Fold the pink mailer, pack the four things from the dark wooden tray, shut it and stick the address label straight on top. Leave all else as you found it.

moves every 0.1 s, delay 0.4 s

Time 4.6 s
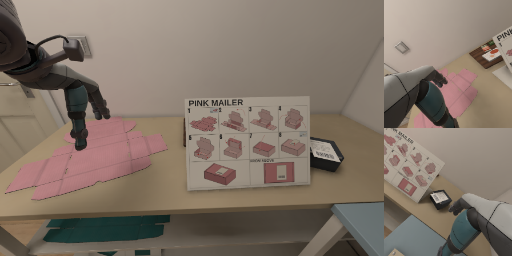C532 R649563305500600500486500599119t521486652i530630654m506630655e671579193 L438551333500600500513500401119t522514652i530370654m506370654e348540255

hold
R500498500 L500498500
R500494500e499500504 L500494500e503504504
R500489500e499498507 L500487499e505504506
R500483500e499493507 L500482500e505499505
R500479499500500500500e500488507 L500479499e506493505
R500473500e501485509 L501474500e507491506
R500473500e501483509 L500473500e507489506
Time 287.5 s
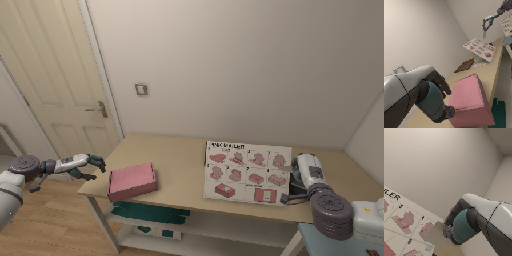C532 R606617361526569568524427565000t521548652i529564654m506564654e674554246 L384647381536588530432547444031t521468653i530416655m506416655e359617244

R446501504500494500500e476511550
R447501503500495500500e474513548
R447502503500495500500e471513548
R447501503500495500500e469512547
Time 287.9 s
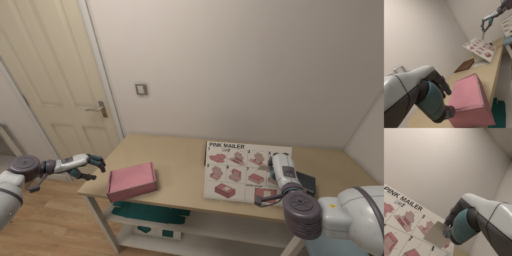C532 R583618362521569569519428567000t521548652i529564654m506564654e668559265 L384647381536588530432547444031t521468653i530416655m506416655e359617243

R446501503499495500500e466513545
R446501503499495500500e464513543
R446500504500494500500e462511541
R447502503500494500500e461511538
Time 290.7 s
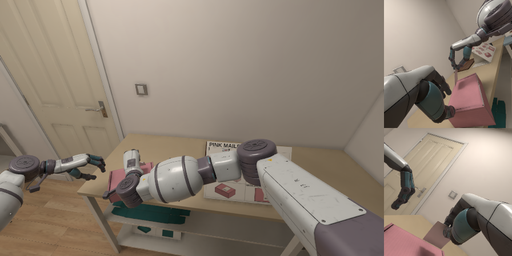C532 R429640393485571569481429568000t521548652i529564654m506564654e555586337 L384647381536588530432547444031t521468653i530416655m506416655e359617243

hold
R500501500
R500506495
R499511492
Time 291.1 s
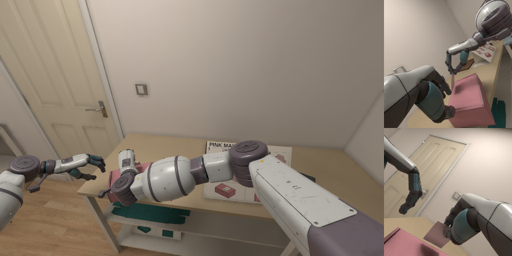C532 R423642394483571569480429568000t521548652i529564654m506564654e548587337 L384647381536588530432547444031t521468653i530416655m506416655e359617243

R499511494
R500508497
R502508495
R504511490e502505499
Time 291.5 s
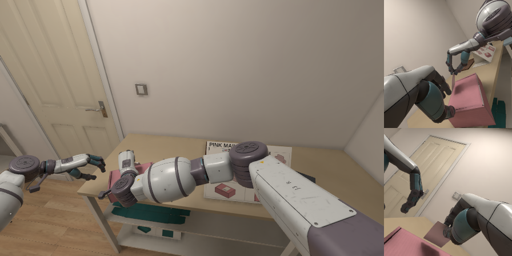C532 R423643393482571569480429568000t521548652i529564654m506564654e549588336 L384647381537588530432547444031t521468653i530416655m506416655e359617243

R504513488e502506498
R504513489e501507497
R503514491e501508496
R503517492e500510496
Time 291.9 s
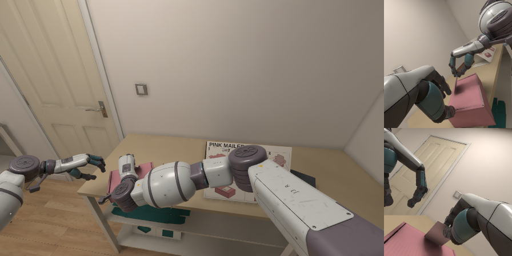C532 R424647391482571569480429568000t521548652i529564654m506564654e548591335 L384647381536588530432547444031t521468653i530416655m506416655e359617243

R502517494e499510496
R501516496e499508497
R501510498
hold
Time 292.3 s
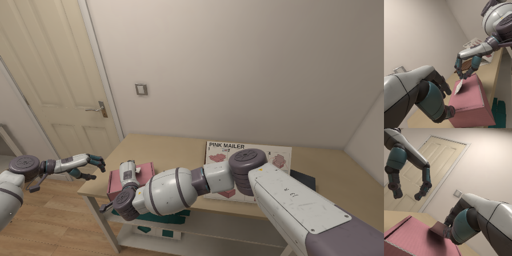C532 R425653386482571569480429568000t521548652i529564654m506564654e549594334 L384647381536588530432547444031t521468653i530416655m506416655e359617244

R500499500
hold
L502501502
L514503512
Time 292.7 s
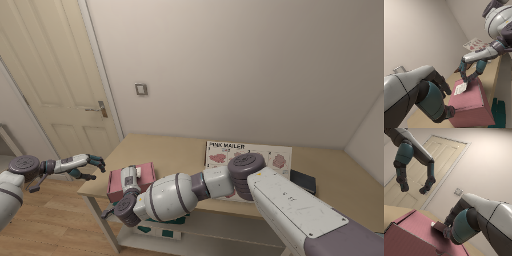C532 R426658384482571569480429568000t521548652i529564654m506564654e548597333 L384647381537588530432547444031t521468653i530416655m506416655e359617243

L527505523
L535506529
L535505530
L535506529
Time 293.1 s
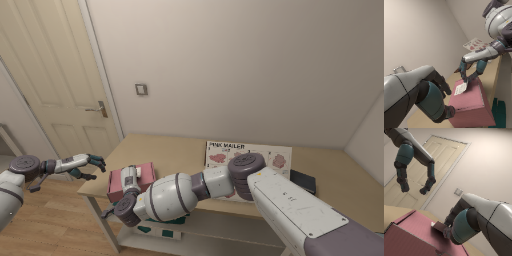C532 R426658385482571569480429568000t521548652i529564654m506564654e549597333 L386647383537588530432547444031t521468653i530416655m506417655e360617245

L535506528e518502527
L535507527
L536506526
L539511520
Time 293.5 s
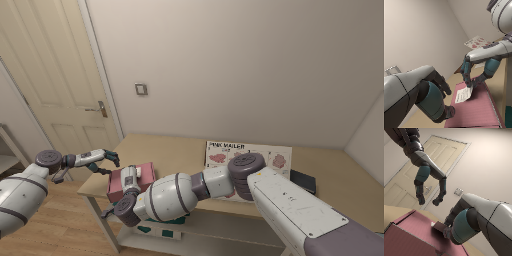C532 R426658385482571569480429568000t521548652i529564654m506564654e548597332 L399649394537588529432547444031t521468653i530416655m506417655e366620254

L538512514
L524515506
L509517499
L500517497
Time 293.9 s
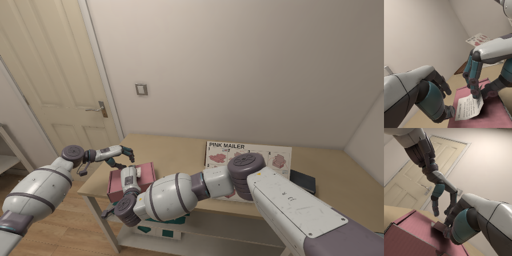C532 R426659385482571569480429568000t521548652i529564654m506564654e548597333 L417654406537588529432547444031t521468653i530416655m506417655e377622267

L499514499
L501512500500501500500
Lt499505501
Lt499507502
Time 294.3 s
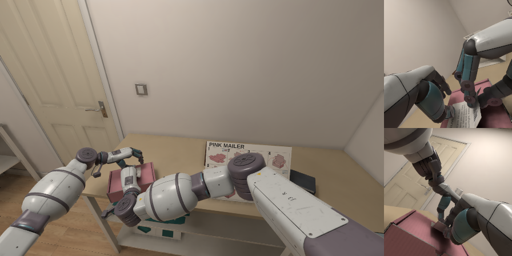C532 R426658385482571569480429568000t521548652i529564654m506564654e548597333 L423659408537588530432547444029t522466653i530416655m506417655e381625268

Lt499509502
R499499500t500507498i500493498m500497499 Lt498510503
Rt500502499i500498499m500499499 Lt498512503
R500499499t500499500i500500499m500501500 Lt498513503
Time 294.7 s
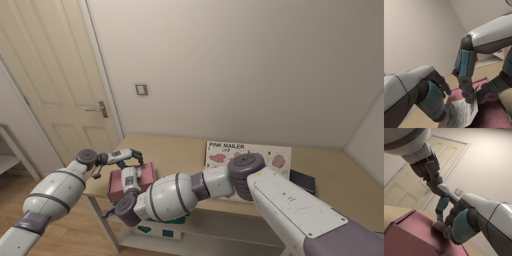C532 R426659385482571569480429568000t521548652i529564654m506564654e548598333 L422661408537588529431547444025t522462652i530416655m506417655e381626269

Ri500501500 L501509501t498514502
R500500499i500501500m500501500 Lt498515502
R500499498t500499500i500501500m500502500 Lt497517502
R500499498t500497500i500503500m500503500 Lt497518503
